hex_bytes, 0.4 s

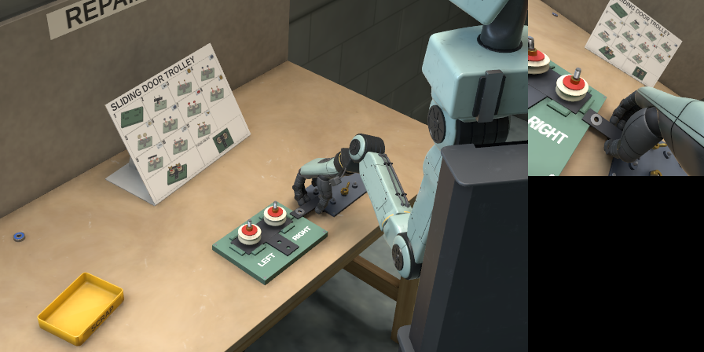R 143 1366 1626, -8 100 -4, -73 -3 68, 32, tips 20 30 149, 30 81 150, 8 81 150, -13 52 68. Base. Camera 1390, 1 62 79, 100 -1 0

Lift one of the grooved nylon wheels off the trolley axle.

8548146658008008007347FE7637FA8018BE8048018A47FA8017DF876800800800
